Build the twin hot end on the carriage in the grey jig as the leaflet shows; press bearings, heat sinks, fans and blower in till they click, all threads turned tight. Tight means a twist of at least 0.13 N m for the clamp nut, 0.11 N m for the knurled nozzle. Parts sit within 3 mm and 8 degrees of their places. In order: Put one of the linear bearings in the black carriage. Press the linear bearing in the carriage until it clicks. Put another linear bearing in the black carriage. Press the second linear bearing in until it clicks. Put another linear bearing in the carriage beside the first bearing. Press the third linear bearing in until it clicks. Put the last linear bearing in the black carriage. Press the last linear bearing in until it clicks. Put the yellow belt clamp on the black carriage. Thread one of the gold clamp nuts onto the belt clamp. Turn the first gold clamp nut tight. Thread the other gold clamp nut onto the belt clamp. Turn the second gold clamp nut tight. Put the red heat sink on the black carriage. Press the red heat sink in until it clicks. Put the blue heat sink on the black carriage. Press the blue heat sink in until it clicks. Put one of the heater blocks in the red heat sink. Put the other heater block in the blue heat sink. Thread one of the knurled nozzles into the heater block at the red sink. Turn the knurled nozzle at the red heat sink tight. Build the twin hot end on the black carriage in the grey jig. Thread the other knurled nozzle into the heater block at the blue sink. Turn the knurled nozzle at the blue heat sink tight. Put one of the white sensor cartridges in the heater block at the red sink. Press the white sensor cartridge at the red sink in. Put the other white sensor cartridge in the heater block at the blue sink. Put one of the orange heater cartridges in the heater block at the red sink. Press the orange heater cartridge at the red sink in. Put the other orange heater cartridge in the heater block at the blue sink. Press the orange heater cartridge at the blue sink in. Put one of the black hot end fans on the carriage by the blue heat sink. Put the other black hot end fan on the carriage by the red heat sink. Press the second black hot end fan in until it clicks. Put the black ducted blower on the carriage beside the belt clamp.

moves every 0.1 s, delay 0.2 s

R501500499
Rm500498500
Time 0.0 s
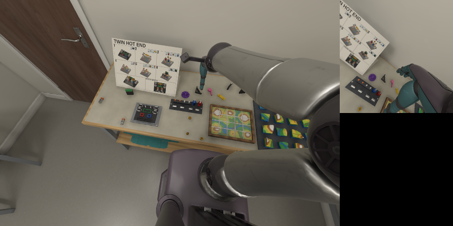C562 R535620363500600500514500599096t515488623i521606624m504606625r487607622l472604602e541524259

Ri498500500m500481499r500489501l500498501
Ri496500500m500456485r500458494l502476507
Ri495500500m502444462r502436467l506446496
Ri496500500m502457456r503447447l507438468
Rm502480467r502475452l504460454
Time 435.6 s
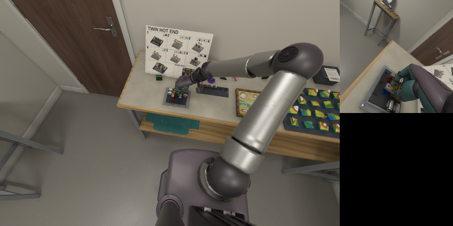C562 R517677377496600501402496519000t505537624i524554626m506544574r490541566l479539559e583567321

Rt509504498i495496498
Rt509505499
Rt508506498i497495498
R501499499
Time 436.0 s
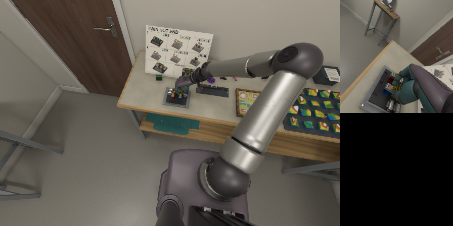C562 R517677377496600501402496519003t510533624i519558625m506544574r490541566l479539559e583567321

Rt503498500i498503500
Rt503496500i499505500
Rt500496500i500505500
Rt495498500i505503500
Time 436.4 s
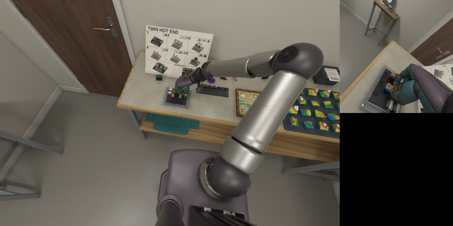C562 R518677377496600501402496519005t515532624i516560625m506544574r490541566l479539559e583567321

Rt489502500i510499500
Rt487505500i512495500
Rt491507500i508493500
Rt498507500i502493500
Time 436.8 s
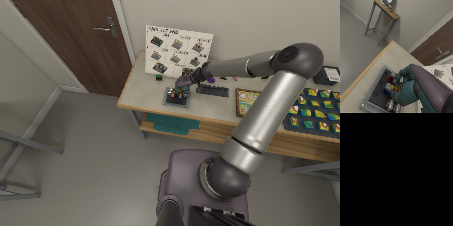C562 R518677377496600501402496519008t508530624i523563625m506544574r490541566l479539559e583567321

Rt504508500i497492499
Rt507508499i495492498
Rt506504500i496495499
Rt506503500
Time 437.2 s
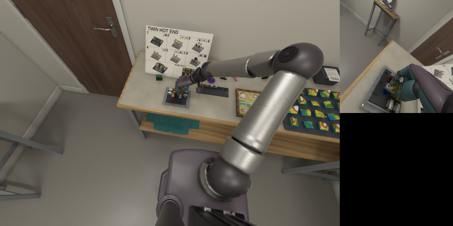C562 R518677377496600501402496519000t504538624i526554625m506544574r490541566l479539559e583567321

Rt507503499i497497498
Rt507503499i496497498
Rt508503499i495497498
Rt509504498i495496498
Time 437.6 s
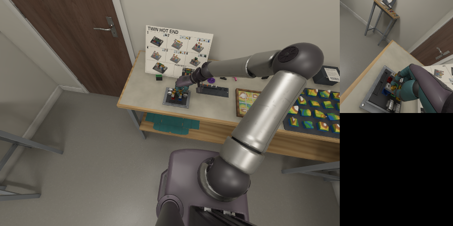C562 R518677377496600501402496519000t506537624i524555626m506544574r490541566l479539559e583567321

Rt509505498i496495498
Rt509506498i497495498
hold
Rt504499500i499501500
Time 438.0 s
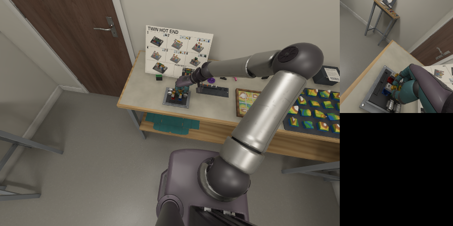C562 R518677377496600501402496519003t511533624i518558626m506544574r490541566l479539559e583567321

Rt503496500i499504500
Rt501495500i499505500
Rt497497500i503503500
Rt491500500i508500500
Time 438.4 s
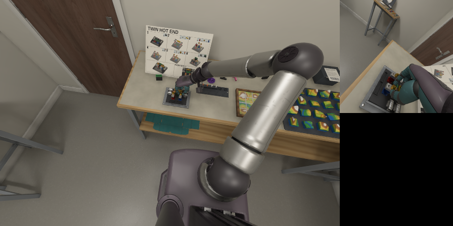C562 R518677377496600501402496519007t516531624i516561626m506544574r490541566l479539559e583567321

Rt487505500i511496500
Rt488507500i510494500
Rt495507499i505493499
Rt502508499i499493499
